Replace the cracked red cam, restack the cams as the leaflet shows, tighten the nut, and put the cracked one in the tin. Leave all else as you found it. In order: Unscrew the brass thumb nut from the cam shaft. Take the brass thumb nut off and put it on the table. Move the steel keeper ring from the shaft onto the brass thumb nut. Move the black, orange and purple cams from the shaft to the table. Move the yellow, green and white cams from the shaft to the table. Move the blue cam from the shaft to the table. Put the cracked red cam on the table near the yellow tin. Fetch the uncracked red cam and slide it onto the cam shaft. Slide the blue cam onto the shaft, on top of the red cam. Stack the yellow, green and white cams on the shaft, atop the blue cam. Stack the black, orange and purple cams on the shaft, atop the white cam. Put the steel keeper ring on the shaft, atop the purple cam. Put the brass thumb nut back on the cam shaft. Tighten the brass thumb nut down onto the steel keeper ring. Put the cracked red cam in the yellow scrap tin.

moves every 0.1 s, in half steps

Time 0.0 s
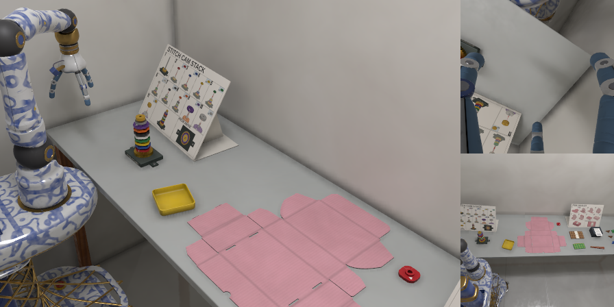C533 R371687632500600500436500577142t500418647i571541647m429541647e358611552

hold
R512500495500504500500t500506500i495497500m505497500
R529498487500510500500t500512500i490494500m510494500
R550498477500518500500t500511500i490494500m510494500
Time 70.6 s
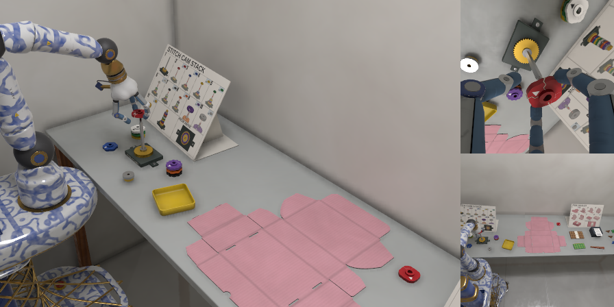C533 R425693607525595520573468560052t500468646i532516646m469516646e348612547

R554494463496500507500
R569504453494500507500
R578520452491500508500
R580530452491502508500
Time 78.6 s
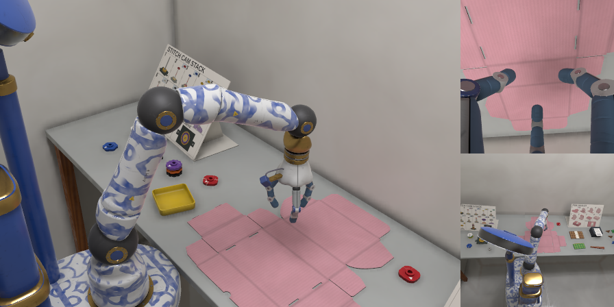C533 R541699496500600500494500600065t500459646i535520647m465520647e468618467

B500442499
B500443499
B500446500
B500448500
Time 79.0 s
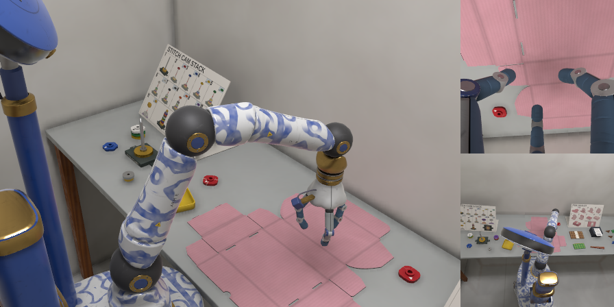C533 R559699473500600500494500600065t500459646i535520647m465520647e484618447

B500450499
B500453499
B500456500
B500459500
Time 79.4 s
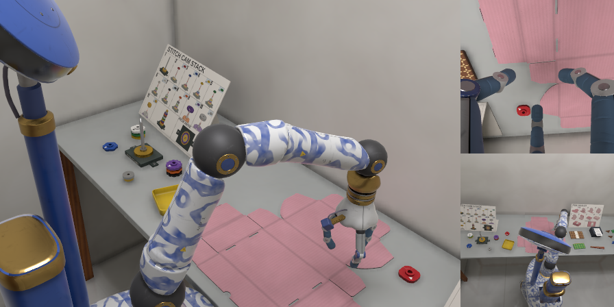C533 R571699458500600500494500600065t500459646i535520647m465520647e497618431

B500462500
B500465500
B500469499
B500472499
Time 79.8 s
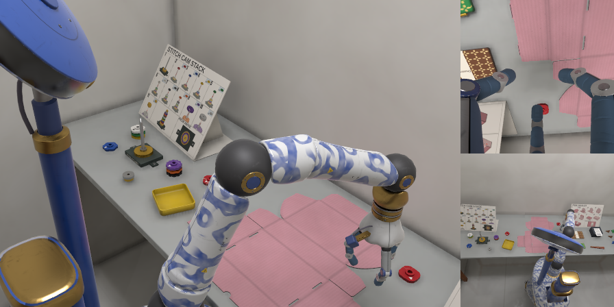C533 R581699445500600500494500600065t500459646i535520647m465520647e507618418

B500476500
B500481500
B500485500
B500489500
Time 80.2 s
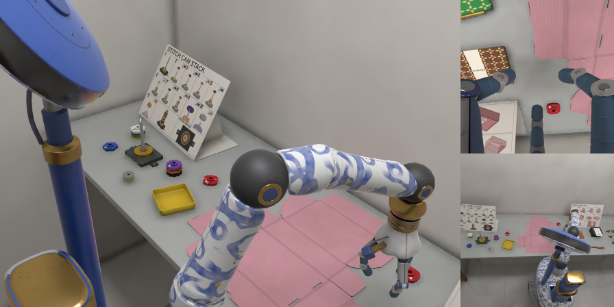C533 R588699437500600500495500600065t500459646i535520647m465520647e513618411

B500493500
hold
hold
hold
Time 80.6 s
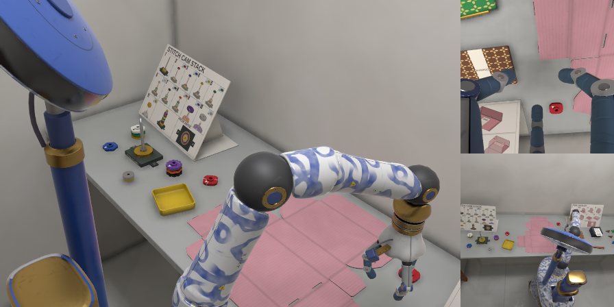C533 R589699435500600500495500600065t500459646i535520647m465520647e514618410

hold
R511510513
R524522532500498500500
R540534551500496500500
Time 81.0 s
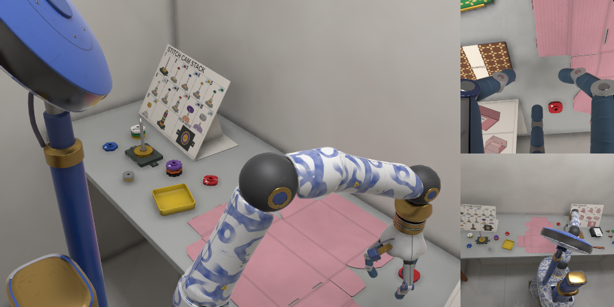C533 R591701439500600500494500600065t500459646i535520647m465520647e517619412

R548542564501494498500
R553548569501494498500
R554550572500494500500m500500499
R556550572502494499500
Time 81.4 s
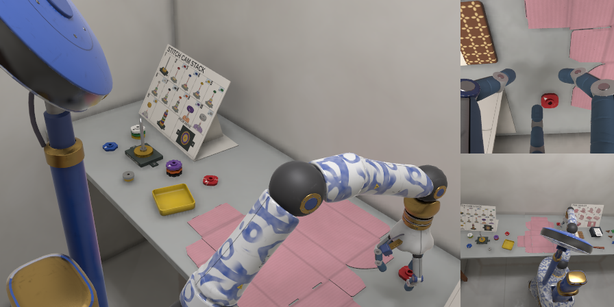C533 R603711454499600499490501599064t500459646i535520647m465520647e532630421

R556550572502494499500
R553550569501494498500
R552548567501494498500
R539536553
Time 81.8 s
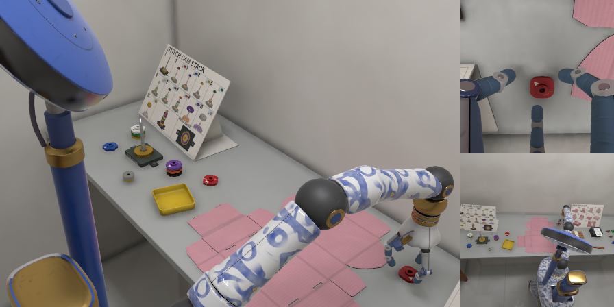C533 R614722469499600499485500599064t500459646i535520647m465520646e545647431

R527524537
R513512518501498496500
hold
hold
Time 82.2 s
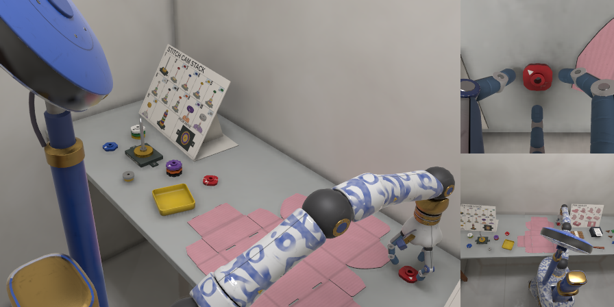C533 R618726474500600500484500599064t500459646i535520647m465520646e548653434

hold
R502518501
R501534502
R501534502
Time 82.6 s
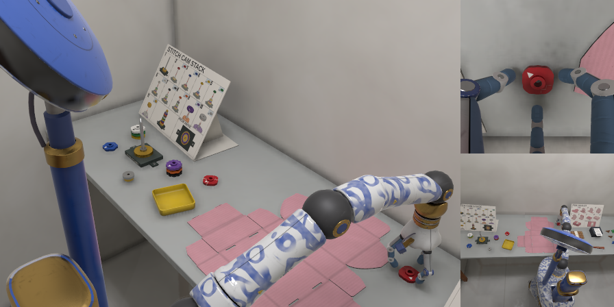C533 R618730474500600500484500599064t500459646i535520647m465520646e548654434

R498526499
hold
R500502500
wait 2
Rt500504500i496498500m504498500
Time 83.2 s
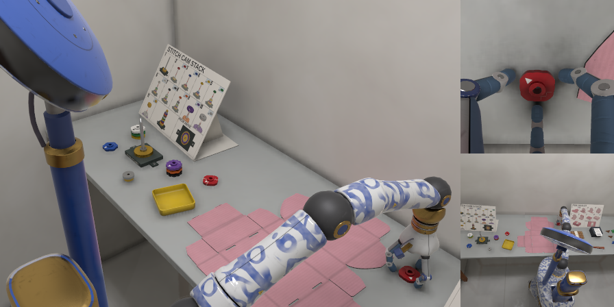C533 R618733474500600500484500599064t500459646i535520647m465520646e549655434

hold
Rt500505500
R500502500500500500500t500504500i496498500m504498500
Rt500504500i496498500m504498500
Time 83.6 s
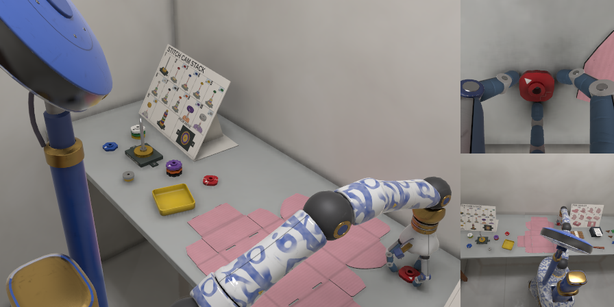C533 R618733474500600500484500599055t500465646i532518647m470517646e549655434

Rt500504500i496498500
Rt500504500i496498500m504498500
Rt500504500i496498500m503498500
Rt500499500i496498500m500499500
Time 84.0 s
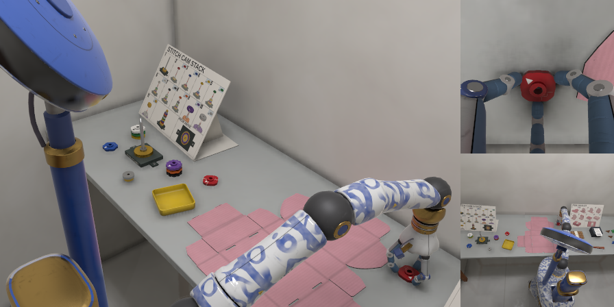C533 R618733474500600500484500599048t500469647i529517647m473516646e549655434

Rt500499500i496498500m499500500
Ri496498500
Ri496498500
R502502499t500502499i497499499m502499499
Rt500505499i493496498m507496498
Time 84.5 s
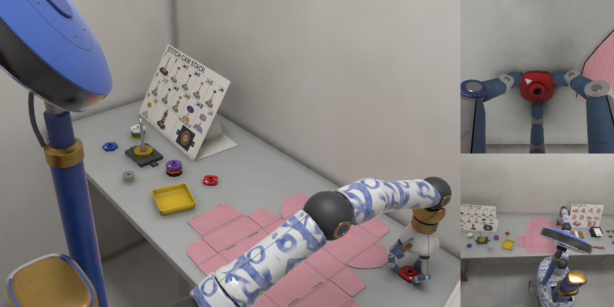C533 R618733474500600500484500599049t500467647i528516647m472516646e549655434

Rt500506499m508496498
Rt500505499
R500494500
R500480500500502500500i494496498m506496498
R488460497500508500500
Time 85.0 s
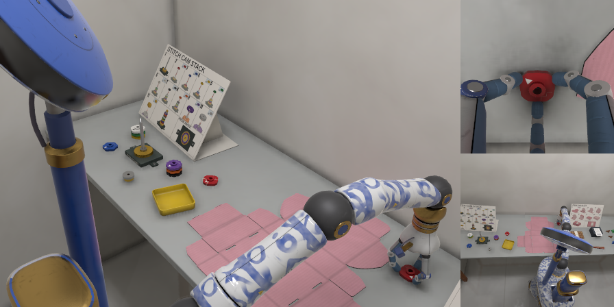C533 R618731474500600500485500599046t500469646i527515646m473516646e549655434

R470446489500516500500
R449436483500524500500
R431434478500530500500
R418436473500532500500
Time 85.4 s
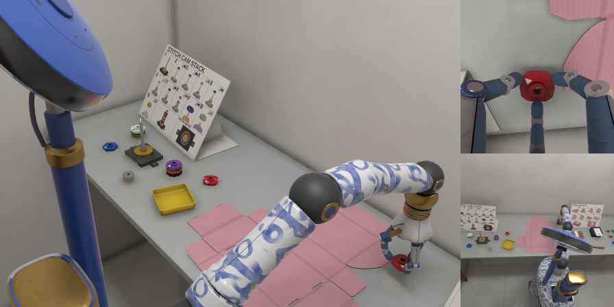C533 R608718471501600501502499600046t500469646i527515646m473515646e538639430

R415440472499532502500
R414442473499532502500
R412442473499532502500
R413444471499532502500
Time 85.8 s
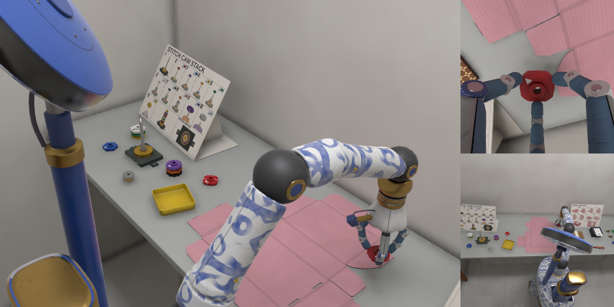C533 R589705465501600501526499596046t500469646i527515646m473515646e520623423

R413444471499532504500
R413444471499532504500
R416444472498532501500
R430452476498528501500
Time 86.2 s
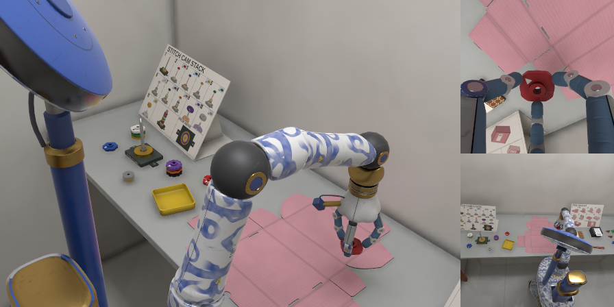C533 R570693458501600501549499587046t500469646i527515646m473515646e502614413

R447464483499520504500
R468478489499512504500
R487490496
hold
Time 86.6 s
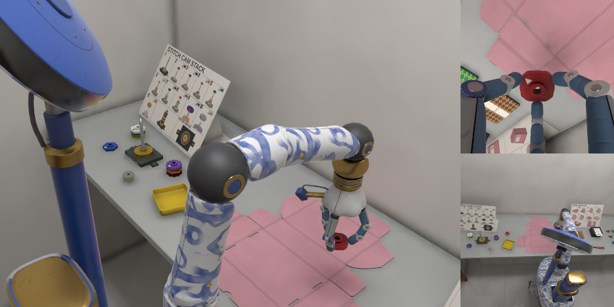C533 R562688455501600500558499581046t500469646i527515646m473515646e496612409

hold
R500498500
hold
B500503500
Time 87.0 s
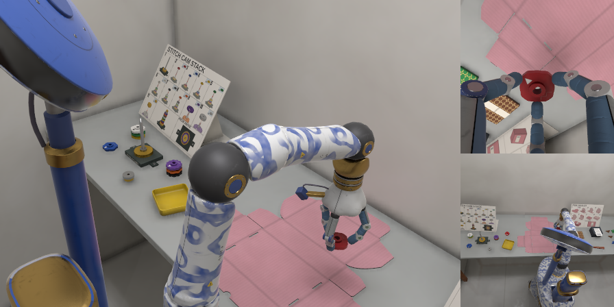C533 R562688455500600500558500582046t500469646i527515646m473515646e496613409

B500507500
B500511500
R500500500 B500514500
B500517500
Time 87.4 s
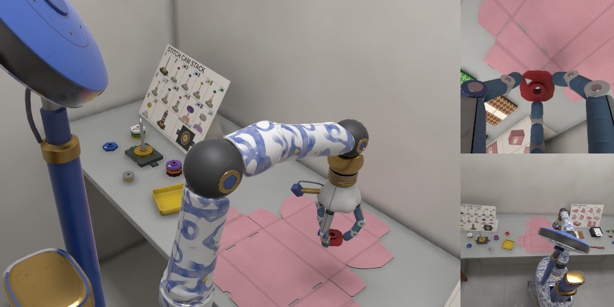C533 R559688458500600500558500582046t500469646i527515646m473515646e493613412

B500521500
B500525499
B499528499
B499531500
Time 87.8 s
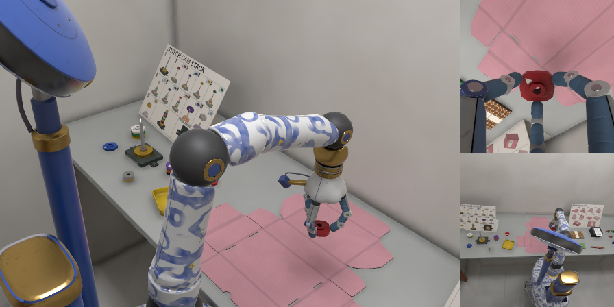C533 R552688467500600500558500581046t500469646i527515646m473515646e486613421

B500534500
B500536500
B500539499
B499542499
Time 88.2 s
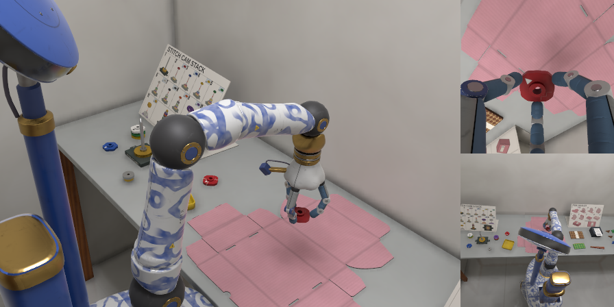C533 R544688478500600500558500581046t500469646i527515646m473515646e476613433

B499545500
B500546500
B500548499
B499550499
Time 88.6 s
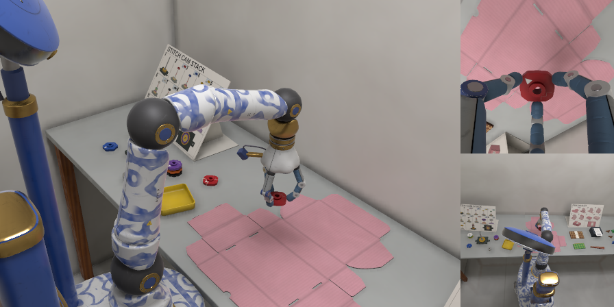C533 R530688496500600500558500581046t500469646i527515646m473515646e464613449

B499552500
B500554500
B500554499
B499555499
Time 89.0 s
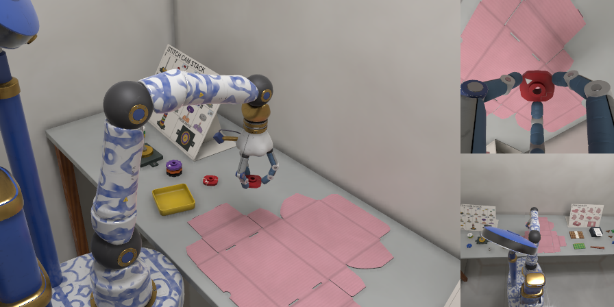C533 R517688512500600500558500581046t500469646i527515646m473515646e449613468

B499556500
B500557499
B500556499
B499557499
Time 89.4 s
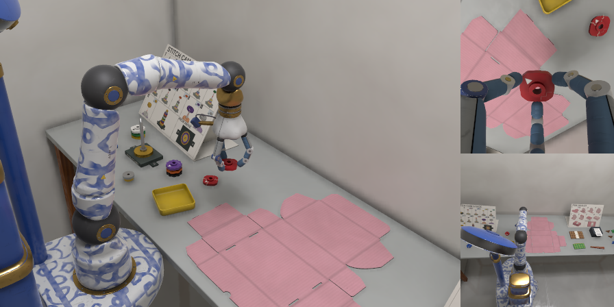C533 R499688533500600500558500581046t500469646i527515646m473515646e433613487

Rt500505498i494498498m506497498 B499557500
B500556500
B500555499
B499554499
